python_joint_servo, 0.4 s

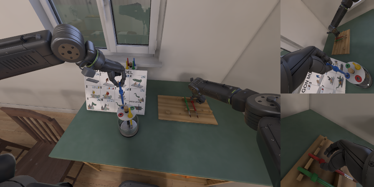R joints 87 29 -116 57 70 -69 133, 671 -312 860, 27 16 -95, 3 -99 -16, 26, tips 13 20 105, 20 58 105, 6 59 105, -8 34 55, -18 32 50. L joints 121 62 -98 125 99 -60 19, 441 140 1140, 6 -2 -100, -68 73 -5, 1, tips 13 -32 105, 20 -45 105, 5 -46 105, -9 -35 51, -18 -33 46. Torso joints 720. Base. Camera 136 11 1394, 71 10 -69, 14 -99 0
right.servo_j([1.518, 0.504, -2.017, 0.986, 1.214, -1.204, 2.329])
right.gripper.move(0.026)
right.move_thumb(0.013, 0.020, 0.105)
right.move_index(0.020, 0.058, 0.105)
right.move_middle(0.006, 0.059, 0.105)
right.move_ring(-0.008, 0.034, 0.055)
right.move_little(-0.018, 0.032, 0.050)
left.servo_j([2.105, 1.081, -1.708, 2.179, 1.729, -1.042, 0.326])
left.gripper.move(0.001)
left.move_thumb(0.013, -0.032, 0.105)
left.move_index(0.020, -0.045, 0.105)
left.move_middle(0.005, -0.046, 0.105)
left.move_ring(-0.009, -0.035, 0.051)
left.move_little(-0.018, -0.033, 0.046)
torso.move(0.720)
base.move(0.000, 0.000, 0.000)

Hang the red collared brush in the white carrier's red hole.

right.servo_j([1.454, 0.450, -2.006, 0.884, 1.206, -1.164, 2.313])
right.gripper.move(0.014)
right.move_thumb(0.013, 0.027, 0.105)
right.move_index(0.020, 0.054, 0.105)
right.move_middle(0.006, 0.052, 0.105)
right.move_ring(-0.008, 0.034, 0.054)
right.move_little(-0.018, 0.032, 0.049)
left.servo_j([1.965, 1.136, -1.787, 2.197, 1.632, -0.895, 0.291])
left.gripper.move(0.000)
left.move_thumb(0.014, -0.038, 0.103)
left.move_index(0.019, -0.041, 0.104)
left.move_middle(0.005, -0.044, 0.103)
left.move_ring(-0.009, -0.035, 0.050)
left.move_little(-0.018, -0.033, 0.045)
